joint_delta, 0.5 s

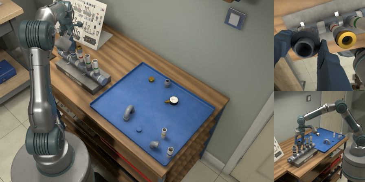R joints -40 30 86 0 64 -108, 487 382 205, 0 0 -100, -54 -84 0, 55. Torso joints 96. Base. Camera -138 -607 1209, 48 40 -78, 65 -76 1

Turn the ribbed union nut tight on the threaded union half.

R484501500497500826499 B500500500
